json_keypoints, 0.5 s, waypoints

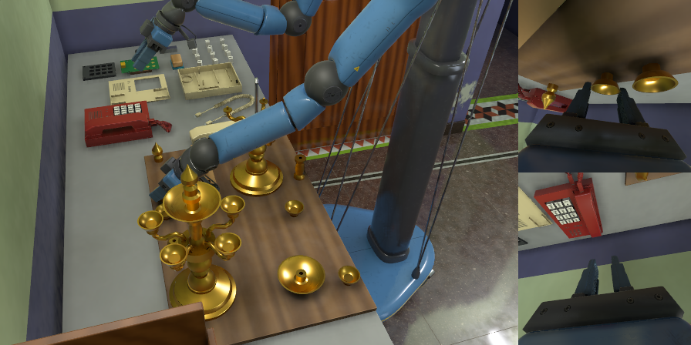R 675 -216 268, 66 0 -75, 0 100 0, 26. L 677 73 48, 50 -42 -76, 64 77 0, 48. Base. Camera 689 1064 955, -20 -72 -66, -96 27 0
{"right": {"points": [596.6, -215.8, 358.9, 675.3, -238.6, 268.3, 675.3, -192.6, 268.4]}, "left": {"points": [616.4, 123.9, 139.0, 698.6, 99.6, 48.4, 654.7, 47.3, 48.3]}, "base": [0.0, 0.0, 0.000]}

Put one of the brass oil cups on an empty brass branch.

{"right": {"points": [596.8, -215.8, 358.8, 675.5, -238.6, 268.2, 675.5, -192.5, 268.3]}, "left": {"points": [590.5, 129.7, 194.1, 669.6, 101.9, 103.4, 632.2, 57.1, 103.3]}}
